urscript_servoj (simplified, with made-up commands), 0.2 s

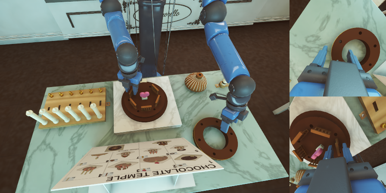R joints -19 7 89 0 -97 39, 462 -82 78, 0 0 -100, -34 -94 0, 32. L joints 13 22 59 -10 -64 30, 604 371 39, 26 22 -94, 64 -77 0, 66. Torso joints 832. Base. Camera 846 -6 635, -53 -2 -85, -4 100 1
right: servoj([-0.3372, 0.1305, 1.5556, -0.0023, -1.6842, 0.6881])
right: rq_move(168)
left: servoj([0.2244, 0.3821, 1.0366, -0.1746, -1.1116, 0.5223])
left: rq_move(76)
set_torso([0.832])
set_base([0.000, 0.000, 0.0000])

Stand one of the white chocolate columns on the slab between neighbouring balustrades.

right: servoj([-0.3137, 0.1411, 1.6191, -0.0056, -1.7563, 0.6333])
right: rq_move(138)
set_base([0.000, 0.000, 0.0001])
